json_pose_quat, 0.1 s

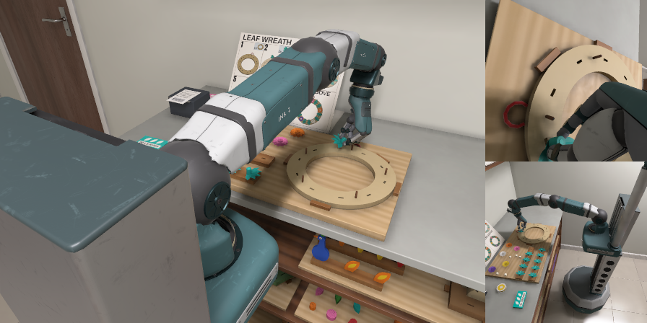R 704 -21 71, 8 52 -85, -59 -66 -46, 3, tips 16 34 124, 16 59 126, 7 45 64. Base. Camera -195 -259 595, 69 46 -56, 54 -84 -3
{"arm": {"position": [0.704, -0.021, 0.071], "rotation": [0.270, -0.910, 0.312, 0.047], "gripper": 0.003, "thumb": [0.016, 0.034, 0.124], "index": [0.016, 0.059, 0.126], "middle": [0.007, 0.045, 0.064]}, "base": [0.000, 0.000, 0.000]}

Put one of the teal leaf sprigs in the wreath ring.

{"arm": {"position": [0.704, -0.021, 0.065], "rotation": [0.270, -0.908, 0.317, 0.046], "gripper": 0.000, "thumb": [0.017, 0.041, 0.123], "index": [0.017, 0.052, 0.124], "middle": [0.006, 0.045, 0.065]}}
